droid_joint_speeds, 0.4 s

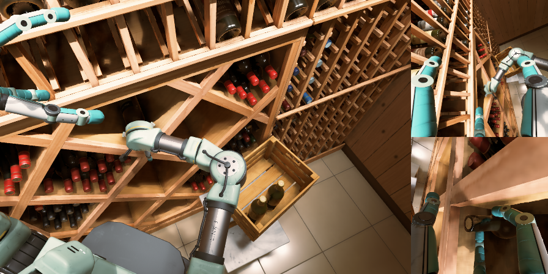R joints 99 0 -94 92 94 -76 75, 519 184 740, 38 38 -84, 60 59 54, 87, tips 0 -86 146, 29 17 146, -30 17 147. L joints 170 19 -84 67 161 -121 164, 293 49 1328, 76 -32 -57, -47 -87 -14, 142, tips 0 82 147, 71 -41 147, -71 -41 147. Torso joints 370. Camera 109 -243 1613, 48 20 -85, 36 -93 -1

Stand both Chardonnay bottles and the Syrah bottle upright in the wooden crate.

[0.00, 0.00, 0.00, 0.00, 0.00, 0.00, 0.00, 0.52, 0.000, 0.000, 0.000, -0.034, -0.020, -0.007, 0.036, -0.018, -0.006, 0.00, 0.00, 0.00, 0.00, 0.00, 0.00, 0.00, 0.00, 0.000, 0.000, 0.000, 0.000, 0.000, 0.000, 0.000, 0.000, 0.000, 0.000]
